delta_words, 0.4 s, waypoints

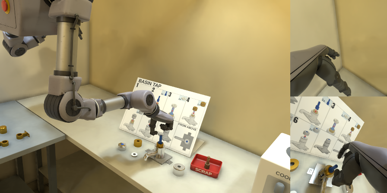R 113 546 994, 8 100 5, 82 -10 57, 21, tips 15 21 108, 23 72 110, 5 43 74, -11 40 66, -27 38 60. L -391 244 1632, 44 87 23, 30 10 -95, 96, tips 15 12 123, 26 -105 124, 5 -106 125, -16 -106 122, -40 -102 103. Base. Camera 671, 3 36 93, 100 -8 0

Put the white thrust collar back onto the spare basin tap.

R left 55 down 45 near 2 tipnear 3 ccw 26 tipleft 2 open 8t500495500i501505500m500501499r500500500l500500500 L right 0 B500500500
